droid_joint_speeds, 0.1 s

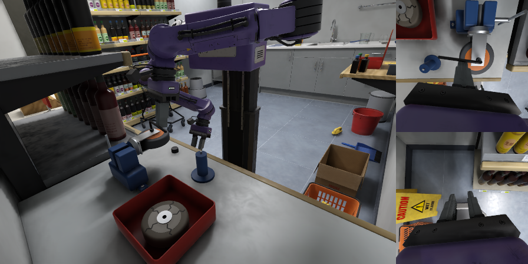R joints 48 21 64 107 -22 96 78, 306 -18 746, 50 2 -87, 11 -99 4, 28. L joints 92 31 83 89 57 90 17, 578 96 1029, 20 -6 -98, -27 -96 0, 0. Torso joints 842. Base. Camera 912 505 1252, -69 -57 -45, -60 79 -8

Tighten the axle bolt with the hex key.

[0.00, -0.01, -0.01, 0.00, -0.01, 0.02, 0.00, 0.70, -0.04, -0.81, 0.02, -1.11, 0.13, 0.00, -0.31, 1.00, 0.000, 0.000, 0.000, 0.00]
